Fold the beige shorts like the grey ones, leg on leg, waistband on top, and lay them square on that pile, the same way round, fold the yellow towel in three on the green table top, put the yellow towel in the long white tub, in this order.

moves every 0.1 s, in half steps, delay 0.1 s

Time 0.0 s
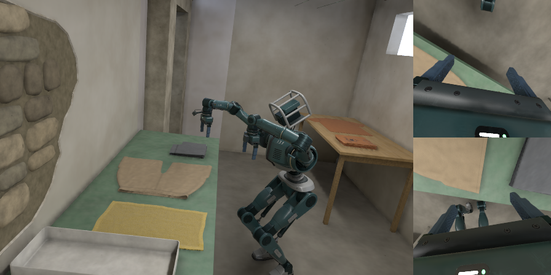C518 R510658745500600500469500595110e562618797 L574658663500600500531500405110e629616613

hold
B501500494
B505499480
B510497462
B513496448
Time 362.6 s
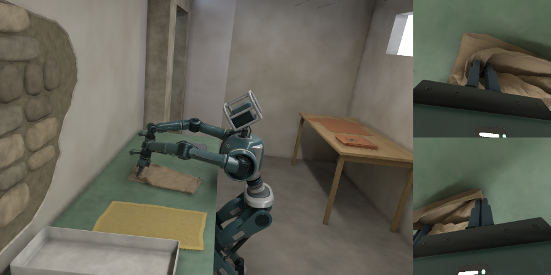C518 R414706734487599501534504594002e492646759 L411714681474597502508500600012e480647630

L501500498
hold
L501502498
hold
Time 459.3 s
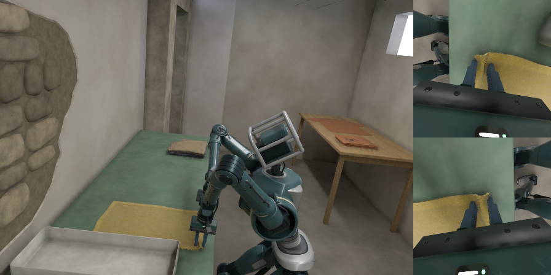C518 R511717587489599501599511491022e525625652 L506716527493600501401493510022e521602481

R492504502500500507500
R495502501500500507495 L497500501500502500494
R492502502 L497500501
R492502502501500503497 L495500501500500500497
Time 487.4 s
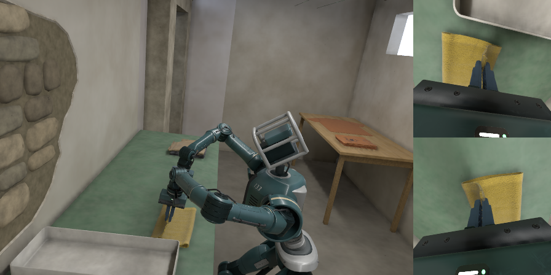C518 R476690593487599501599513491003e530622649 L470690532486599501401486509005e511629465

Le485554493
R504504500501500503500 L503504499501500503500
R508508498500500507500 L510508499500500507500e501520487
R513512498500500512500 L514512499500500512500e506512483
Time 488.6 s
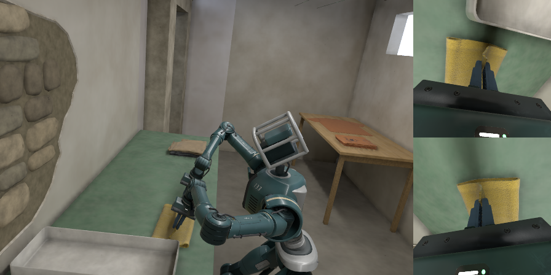C518 R485699592464593503593536491003e535620654 L479698531464593503407464508005e512643456

R520524498502500515500e501502503 L520524498501500514500e496630495
R520522498501500514500e496498495 L518522497501498514500e502612501
R520520498502500513500 L517520499501500514500e508586502
R517518499502500513500 L517518499500500512500e509564505
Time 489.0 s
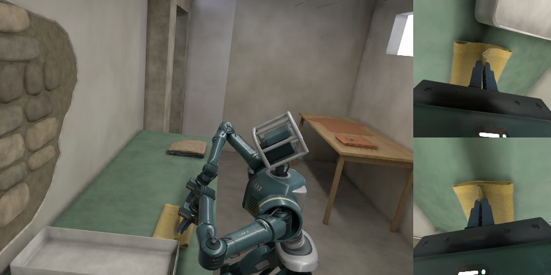C518 R489703592454589504588546492003e535620654 L484703531454589504412454508005e511665454

R513516498501500510500 L514516499501500510500e510550503
R507508500 L507510500500500507500e507530500
R503504502501500503500 L503504499
hold
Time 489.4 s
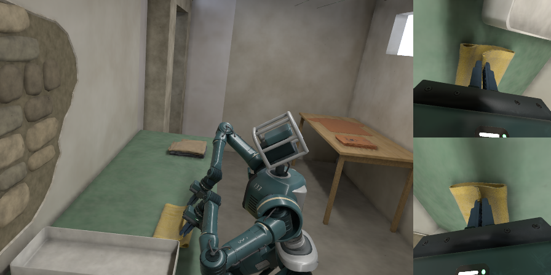C518 R491706591449586504586551492003e533621652 L486706531449586505415449507005e513676455

R500500500
hold
hold
R500500500 L503502499
R507506500 L508508498e504512500
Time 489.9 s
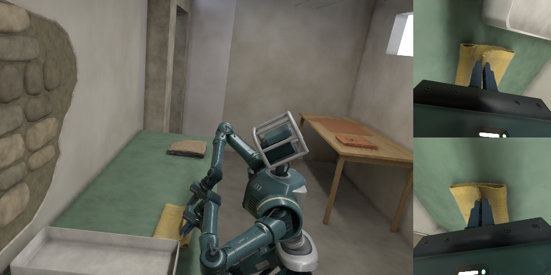C518 R492706591449586505585552493003e533621652 L486706531449586505415449507005e513676455

R514512499500500500510 L514512499500500500509e506522501
R514512499500500500503 L514512499e505520503
R509508501 L510508499500500500510e503512502
R504504500499500497500 L504504500498500499506
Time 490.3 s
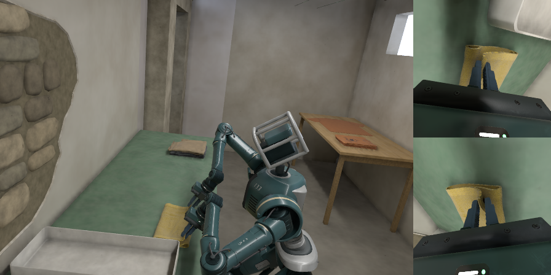C518 R494708591449586505585552492010e532622652 L488708530449586505415449507006e514680455

R503502499499500497517 L503502499498500499506
hold
R501500498499500497517 L503502499499500497510
R503500499500500493500 L504502500501500491500
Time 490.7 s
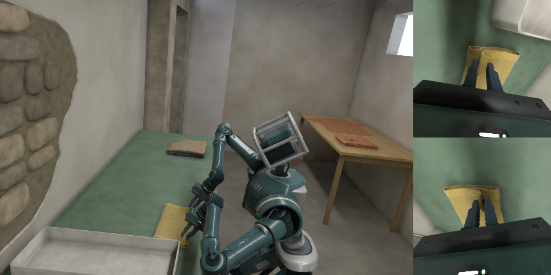C518 R494709591450586504586551492016e532622652 L489708530449586504414449508022e514680455

R504502500498500487500 L504500500501500487500
R510502499499500483500 L510502499499500483500
R514502499499500478500 L514502499498500480500
R517502499499500478500 L516502500499500478500
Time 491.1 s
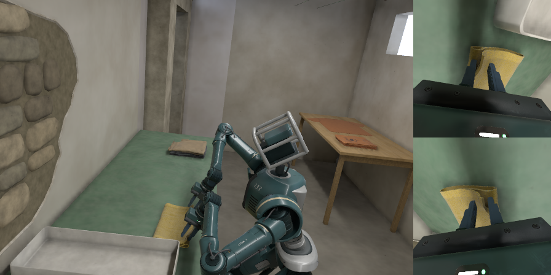C518 R496709591457590504590543492024e533622653 L490709530457590504410457508025e514680456

R518502497499500478500 L517502499499500478500
R518502497499500478500 L518502497497500477500
R519502500497500477500e502500501 L520500498497500477500e495486501
R521502501498500480500 L519500500498500480500e494480499
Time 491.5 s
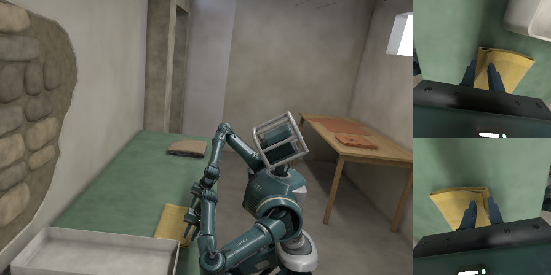C518 R499709590472596503596528491024e533623654 L494709530472596502404472508025e513680457

R522500499499500483500 L522500499499500483500e496482495
R523500497499500486500 L523500497500500484500e499494497
R524500498498500487500 L524500498499500486500e501508503
R526500499498500487500 L526502499498500487500e502532513
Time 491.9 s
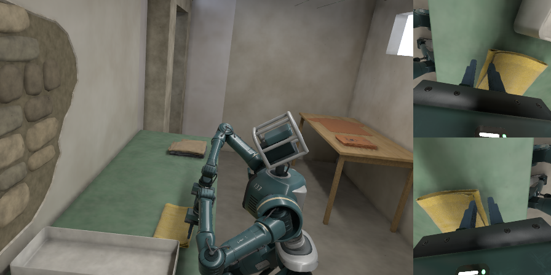C518 R504709590485599501599515491024e533623654 L499709529486599501401485509025e512677457

R524500498500500488500 L526502499499500490500e505548519
R515500498500500493500 Le505536515
L505500499499500497500
hold
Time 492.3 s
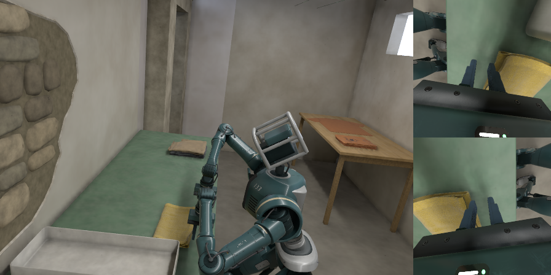C518 R509709590493600500599507491024e534623655 L503709529493600501401493509025e513684460

hold
hold
hold
R499500502
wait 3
R498492499501492498500 L498490499501506498500
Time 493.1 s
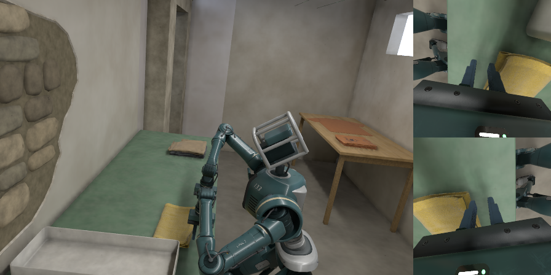C518 R509709590493600500599507491024e534623655 L504709529493600500401493509025e513684460

R497484501500486496503 L496482500499514497503e493478496
R497478501501482494500 L496478500499518495500e489462496
R496478502501480494503 L496476500499520495503e490456494
R495478501501478494500 L494476499500522493500e491456495
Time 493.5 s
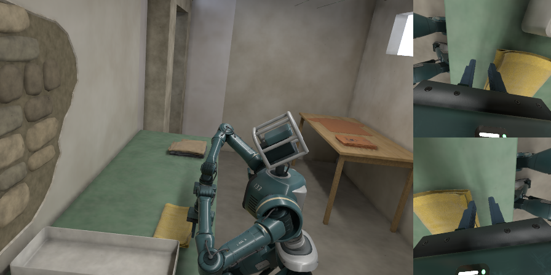C518 R508707590496600500600504499027e534623655 L503706529495600500402495517028e512680459

R495480501500476493503 L491478499500524493503e493458491
R491484504500474496500 L489482498500526496500e496462491
R488484504498472499503 L487484499501528498503e498462492
R485484502497470501500 L482486499502530501500e500462488
